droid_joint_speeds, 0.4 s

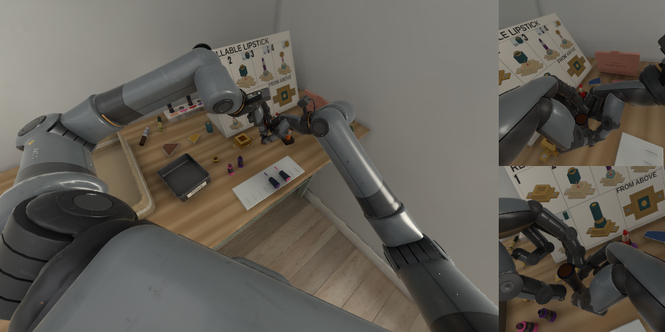R joints 40 20 -36 105 61 -71 58, 520 125 93, -46 62 -64, 88 41 -23, 6, tips 16 31 123, 25 60 124, 6 45 64, -13 42 56. L joints 35 73 -22 124 -118 69 -106, 515 129 144, 11 -42 -90, -98 -22 -2, 27, tips 17 -25 123, 25 -68 124, 6 -69 124, -13 -40 63. Torso joints 547. Base. Head 22 54. Camera 118 26 492, 55 22 -81, 37 -93 0

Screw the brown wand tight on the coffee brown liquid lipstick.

[-0.37, -0.14, -0.26, 0.44, -1.40, -0.11, 1.27, 1.00, 0.000, 0.000, 0.000, 0.000, 0.000, 0.000, 0.000, 0.000, 0.000, 0.000, 0.000, 0.000, 0.47, -0.41, -0.35, 0.16, -0.69, 1.14, 1.22, 0.80, 0.000, -0.008, 0.000, 0.000, 0.012, 0.000, 0.000, 0.014, 0.000, 0.000, 0.000, 0.003, 0.000, 0.000, 0.000, 0.000, 0.00, 0.00]
